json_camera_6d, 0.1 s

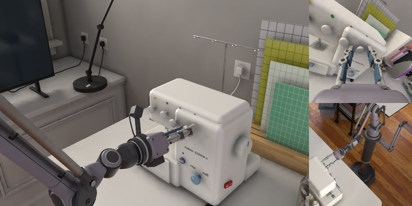R 77 73 804, 73 -23 64, 62 -18 -77, 38. Camera 1487, -3 -89 -46
{"arm": {"position": [0.077, 0.073, 0.804], "rotation": [-0.285, -0.958, -0.010, 0.618, -0.176, -0.767], "gripper": 0.038}}

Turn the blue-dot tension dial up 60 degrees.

{"arm": {"position": [0.077, 0.073, 0.804], "rotation": [-0.285, -0.958, -0.010, 0.617, -0.176, -0.767], "gripper": 0.000}}
